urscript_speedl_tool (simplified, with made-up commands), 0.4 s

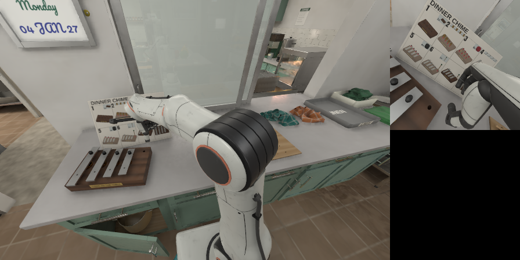R -274 502 561, -2 100 2, -29 -2 96, 31, tips 22 29 161, 23 101 157, 9 62 105, -14 57 94, -30 55 84. Base. Camera 1563, 0 64 77, 100 0 0

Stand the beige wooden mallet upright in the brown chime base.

speedl(in_tool([-0.236, 0.016, -0.003, 0.00, 0.09, 0.02]), a=5)
rq_move(204)
set_thumb([0.004, 0.004, -0.009])
set_index([0.002, -0.005, -0.005])
set_middle([0.000, 0.000, 0.000])
set_ring([0.000, 0.000, 0.000])
set_little([0.000, 0.000, 0.000])
set_base([0.000, 0.000, 0.000])
